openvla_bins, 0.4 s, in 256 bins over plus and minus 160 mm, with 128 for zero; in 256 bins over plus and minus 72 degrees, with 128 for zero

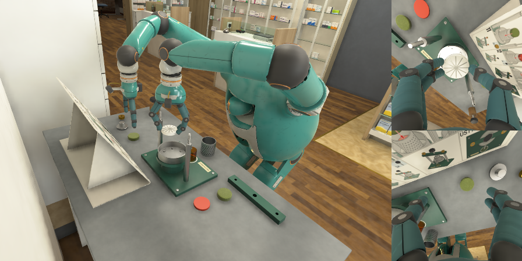R -255 -58 945, -8 86 51, -37 -50 78, 112, tips 0 -66 146, 12 64 147, -12 64 147. L -85 -11 765, -9 85 51, -99 -11 0, 45, tips 0 31 146, 12 -31 146, -12 -31 146. Base. Camera 590, 8 -85 -52

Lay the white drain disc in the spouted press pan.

119 163 172 125 152 142 226 128 128 128 128 128 128 128 128 128 132 168 173 127 131 129 61 128 128 128 128 128 128 128 128 128 128 128 128
